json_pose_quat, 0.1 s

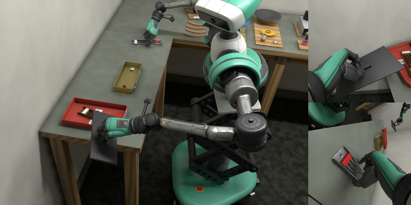R 418 -555 821, 51 -7 -86, -7 99 -11, 39, tips 15 10 124, 15 84 125, 6 43 74, -10 40 66, -22 39 59. L 550 356 942, 47 -22 -86, -88 -11 -46, 11, tips 16 -33 124, 24 -59 125, 6 -59 125, -10 -43 55, -22 -42 50. Base. Camera 385 1202 1850, -1 -75 -66, -100 -1 3
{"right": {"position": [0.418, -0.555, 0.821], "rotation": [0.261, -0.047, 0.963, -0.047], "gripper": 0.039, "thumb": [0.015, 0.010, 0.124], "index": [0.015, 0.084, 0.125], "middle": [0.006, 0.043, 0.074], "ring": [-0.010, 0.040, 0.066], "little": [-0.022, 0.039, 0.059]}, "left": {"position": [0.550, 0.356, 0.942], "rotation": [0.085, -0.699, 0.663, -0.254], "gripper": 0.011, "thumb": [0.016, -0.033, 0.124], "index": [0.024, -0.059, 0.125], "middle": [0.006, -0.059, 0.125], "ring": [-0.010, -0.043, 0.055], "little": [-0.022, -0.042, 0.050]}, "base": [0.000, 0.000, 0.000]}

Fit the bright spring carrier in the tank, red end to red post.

{"right": {"position": [0.418, -0.558, 0.816], "rotation": [0.259, -0.044, 0.965, -0.002], "gripper": 0.033, "thumb": [0.015, 0.015, 0.124], "index": [0.015, 0.079, 0.125], "little": [-0.021, 0.039, 0.059]}, "left": {"gripper": 0.000, "thumb": [0.018, -0.051, 0.118], "index": [0.022, -0.050, 0.122], "middle": [0.005, -0.050, 0.121], "ring": [-0.011, -0.043, 0.055]}}
